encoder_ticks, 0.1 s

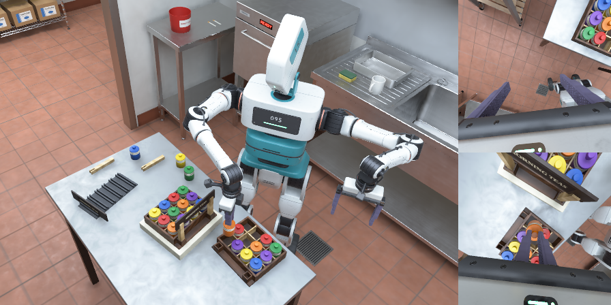R joints 106 10 -106 64 -70 86 -40, 550 -56 163, -1 0 -100, -100 -1 1, 16. L joints 116 66 -96 98 103 -106 32, 433 378 248, 0 0 -100, -1 -100 0, 128. Torso joints 398. Base. Camera 1437 205 1406, -69 -22 -69, -33 94 4
3250,2161,839,2772,1257,3022,1594,16,3362,2803,955,3162,3216,847,2415,128,398,0,0,2048

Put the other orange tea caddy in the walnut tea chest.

3228,2149,807,2761,1253,2978,1587,0,3362,2804,955,3161,3217,846,2414,128,398,0,0,2048
